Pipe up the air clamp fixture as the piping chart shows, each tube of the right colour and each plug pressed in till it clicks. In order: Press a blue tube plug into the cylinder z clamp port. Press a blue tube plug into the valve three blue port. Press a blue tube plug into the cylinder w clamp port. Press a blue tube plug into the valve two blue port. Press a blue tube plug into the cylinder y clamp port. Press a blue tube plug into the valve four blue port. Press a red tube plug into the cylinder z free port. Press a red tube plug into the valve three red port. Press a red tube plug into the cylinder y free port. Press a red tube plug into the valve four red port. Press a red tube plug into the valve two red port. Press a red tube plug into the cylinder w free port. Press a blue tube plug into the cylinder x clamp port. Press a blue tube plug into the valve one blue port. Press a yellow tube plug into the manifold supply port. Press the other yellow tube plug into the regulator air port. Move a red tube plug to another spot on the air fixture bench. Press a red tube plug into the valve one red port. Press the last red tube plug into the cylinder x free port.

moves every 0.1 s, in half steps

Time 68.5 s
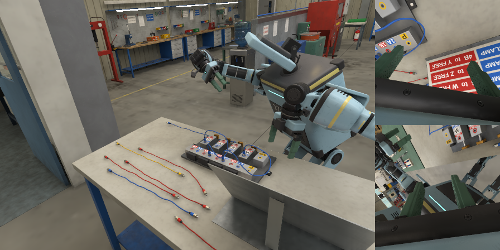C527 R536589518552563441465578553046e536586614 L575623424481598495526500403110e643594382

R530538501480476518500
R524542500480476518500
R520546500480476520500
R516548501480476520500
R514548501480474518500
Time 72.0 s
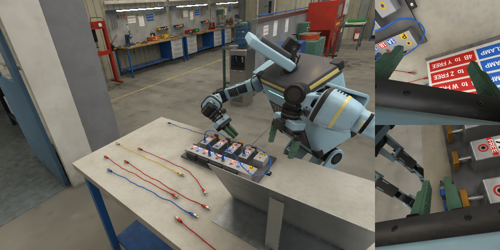C527 R552661517564559450438500421022e542636617 L575623424481598495526500403110e643594382

R504546498
R502544500
R500530500
R500518500
R500510500
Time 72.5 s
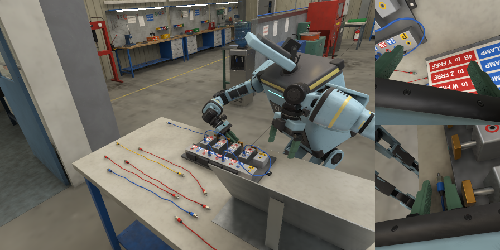C527 R552669517564559450438500421022e544640617 L575623424481598495526500403110e643594382

hold
hold
R500504500502500500478
hold
hold
hold
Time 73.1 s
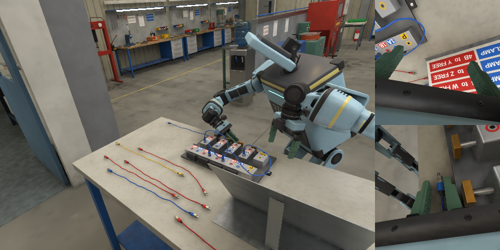C527 R552669517564559450438500421019e544640617 L575623424481598495526500403110e643594382

hold
R500504500
hold
hold
R498482498
R496462496500500504500
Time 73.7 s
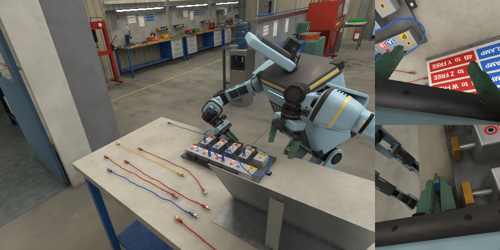C527 R552667517564559450438500421011e544640617 L575623424481598495526500403110e643594382

R496452496499494514500
R498454498500484524500
R498450498503480530500e472452482
R498446496503480532500
R496442496501482532500
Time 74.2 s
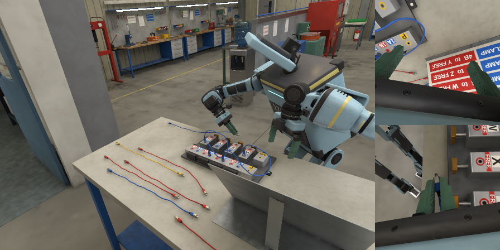C527 R551653516554574459452487413010e538629613 L575623424481598495526500403110e643594382

R496442496501482530500
R496444496501480530500
R493444495501480530500
R493444493501482532500
R491444493503482532500
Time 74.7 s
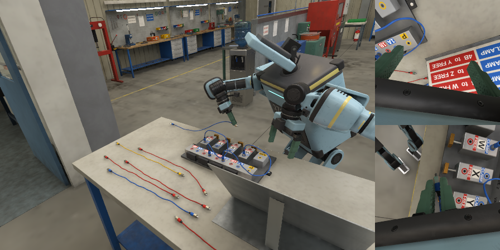C527 R549638515536588468473476406010e533617606 L575623424481598495526500403110e643594382

R489444493503480532500
R489446491501480530500
R485448487501482530500
R478450484501482532500e495442468
R474454480501482532500
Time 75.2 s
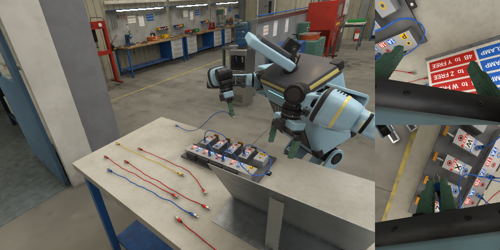C527 R545624511514595473498473404010e530602598 L575623424481598495526500403110e643594382

R470462477503482532500
R463472469503480532500
R457482466501480532500
R455492464501482530500
R455498464501482532500
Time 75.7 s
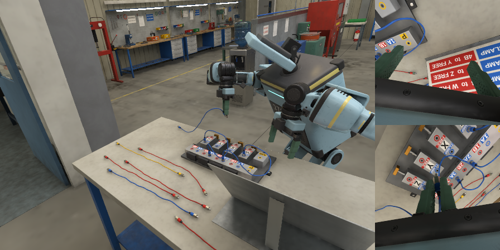C527 R534618502491596475523478405010e530594589 L575623424481598495526500403110e643594382

R455506464501480532500
R455512464501482532500
R459522468499482532500
R465532473499480532500
R478546484501480532500
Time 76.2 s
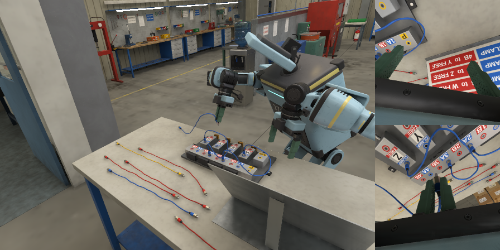C527 R524624494467590471545488411010e530594584 L575623424481598495526500403110e643594382

R489554493501482532500
R496558498501482530500
R500558500500482528500
R500556502500488518500
R500554502501496506500
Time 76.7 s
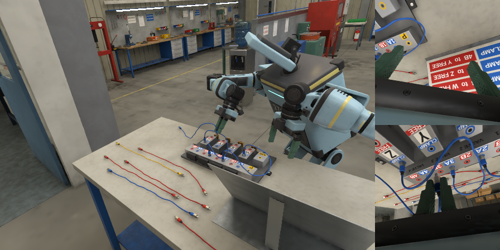C527 R523640493452581466558500419010e530601587 L575623424481598495526500403110e643594382

R500548500
R500540498
R500530500
R500522500
R500512500
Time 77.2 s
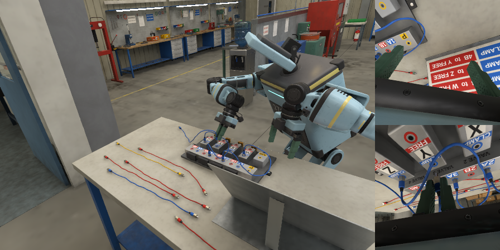C527 R523648493452581466558500419010e530606587 L575623424481598495526500403110e643594382

hold
hold
R500512502498500502500
R498522504496500502500
R498522504
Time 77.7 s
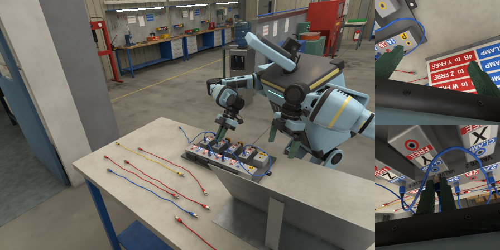C527 R523652494451580465558499419010e530608587 L575623424481598495526500403110e643594382

R498516502
R500516500
R500518500
R500518500
R500522500
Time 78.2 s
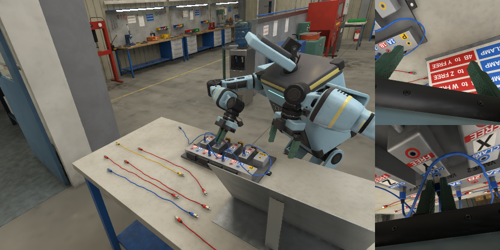C527 R522654494450579464558499418010e530611588 L575623424480598495526500403110e643594382

R500526500
R500530500
hold
hold
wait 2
R500510500502500498500
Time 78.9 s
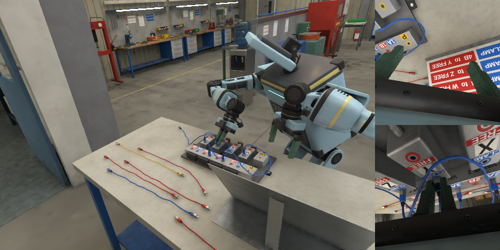C527 R522656494450578464558499418010e530612588 L575623424481598495526500403110e643594382

R500500500500500500500
R500496500
hold
hold
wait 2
R500498500500500500512
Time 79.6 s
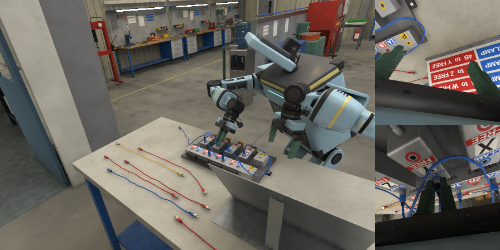C527 R522656494450579464558499418010e530611588 L575623424481598495526500403110e643594382

R500500502
hold
hold
hold
hold
hold
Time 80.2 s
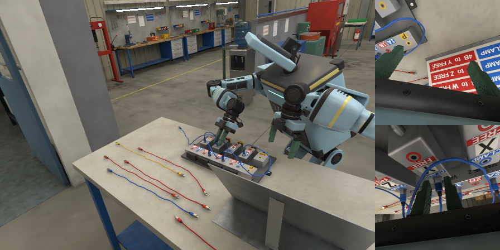C527 R522655494450579464558499418022e530611588 L575623424481598495526500403110e643594382

R511486507
R521468514
R532450521
R536440525
R539424527
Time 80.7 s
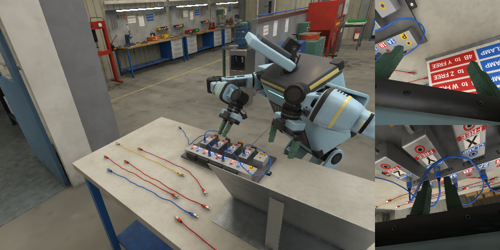C527 R530644499450579464558499419022e530606591 L575623424481598495526500403110e643594382

R536418525498502500500
R525434516488508501500
R512460505476516502500
R502470500470522503500
R500470500468522503523
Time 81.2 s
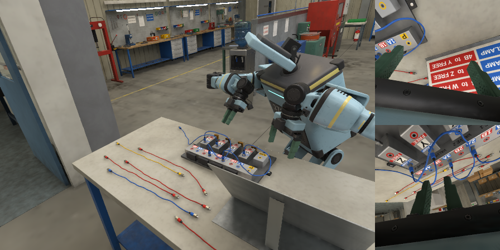C527 R534629502444570457547485413024e530600594 L575623424481598495526500403110e643594382

R498472500468520503500
R496472500468520503500
R494472505468522503500
R493474509468522503500
R489480513470520503500
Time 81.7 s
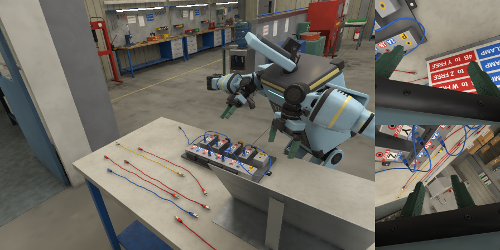C527 R533622503433555450531459414045e530604596 L575623424481598495526500403110e643594382

R485484517470520503500
R484488520468522503500
R482492522468522503500
R482496524470522503500
R484496524470520505500
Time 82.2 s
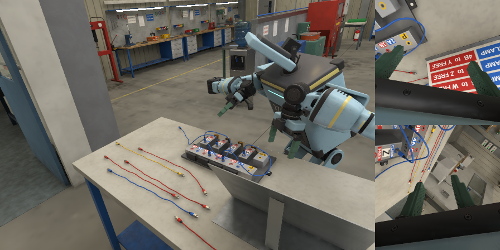C527 R528620509422539451515436425045e531611601 L575623424481598495526500403110e643594382

R482496522468520505500
R482498522468520503500e503494516
R484498520472520502500e497422510
R483496518474520502500e498370502
R484496520472520502500e509356485
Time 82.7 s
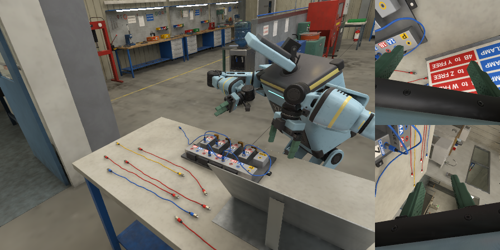C527 R523619514413524457505417444045e531599604 L575623424480598495526500403110e643594382

R482498524470520503500e518368472
R482498528468522501500e519394466
R482496528468522501500e519422462
R484496525470522501500e511454467
R482500524470522501500e504478474
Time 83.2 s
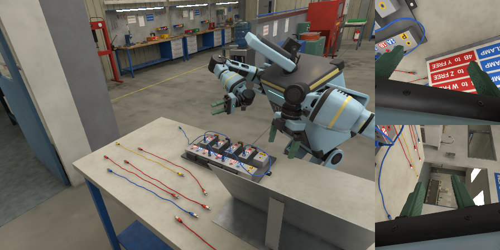C527 R519618521405511470498405470045e536574596 L575623424481598495526500403110e643594382

R482498524468522503500e500496474
R482498526470522503500e498504480
R487498517478514502500e497504492
R495502507490506501500
R500502502
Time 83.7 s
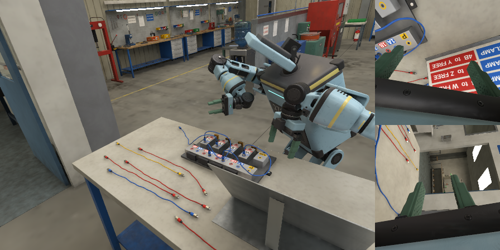C527 R515618525402505481497401489045e535574592 L575623424481598495526500403110e643594382

hold
hold
R495498507492506501500e501494494
R487498517478516502500e504484480
R484498524470520503500e506482475
R482498526468522503500e509478471
